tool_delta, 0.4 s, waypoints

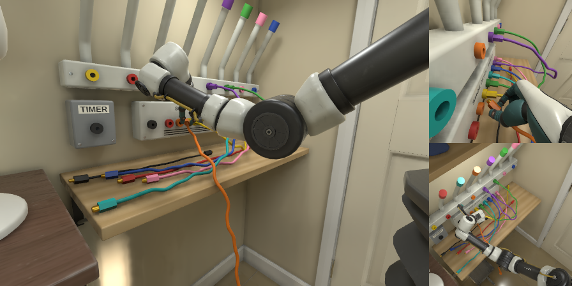R -84 72 677, -29 85 44, 83 0 55, 4, tips 26 33 126, 16 58 126, 7 46 63, -11 43 56, -22 42 51. Base. Camera 979, 1 20 98, 100 -3 0

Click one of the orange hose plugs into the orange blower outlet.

R498500499500500500496t497520495i502486495m500500500r500500499l500500500 B500500500
